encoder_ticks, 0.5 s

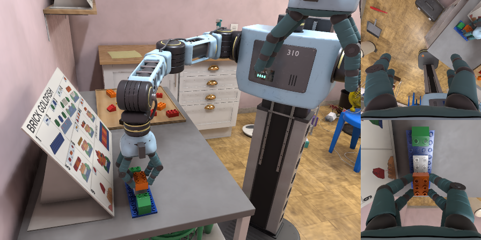R joints 88 14 -93 44 -88 86 64, 622 -141 77, 0 2 -100, -83 56 1, 25, tips 19 -20 130, 19 21 131, -19 21 131, -19 -21 131. L joints 127 6 -112 27 -57 115 -69, 559 165 406, 0 0 -100, 0 -100 0, 112, tips 19 66 131, 19 -66 131, -19 -66 131, -19 66 131. Torso joints 680. Base. Camera 997 248 511, -72 -52 -45, -60 80 4
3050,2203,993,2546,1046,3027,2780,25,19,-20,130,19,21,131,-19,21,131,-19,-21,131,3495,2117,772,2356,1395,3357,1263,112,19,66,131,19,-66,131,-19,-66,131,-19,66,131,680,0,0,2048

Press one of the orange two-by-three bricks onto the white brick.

3042,2212,993,2560,1043,3012,2787,11,19,-2,123,19,-10,116,-19,-9,116,-19,9,116,3495,2117,772,2356,1395,3357,1263,112,19,66,131,19,-66,131,-19,-66,131,-19,66,131,680,0,0,2048
